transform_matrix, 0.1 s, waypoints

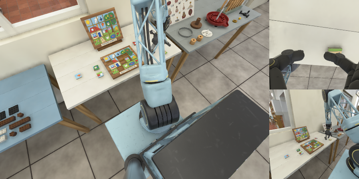R 536 -426 51, 0 -5 -100, 5 -100 5, 47, tips 0 -36 158, 30 125 157, 0 34 160, -30 125 157. Camera -7 168 803, 38 -25 -89, -55 -84 0
matrix: 0.998 0.055 -0.004 0.536 0.055 -0.997 -0.046 -0.426 -0.007 0.046 -0.999 0.051; gripper: 0.047; thumb: 0.000 -0.036 0.158; index: 0.030 0.125 0.157; middle: 0.000 0.034 0.160; ring: -0.030 0.125 0.157

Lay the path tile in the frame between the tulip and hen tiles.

matrix: 0.999 0.039 -0.005 0.520 0.038 -0.998 -0.059 -0.483 -0.008 0.058 -0.998 0.043; gripper: 0.048; thumb: 0.000 -0.037 0.158; index: 0.030 0.124 0.157; ring: -0.030 0.124 0.157
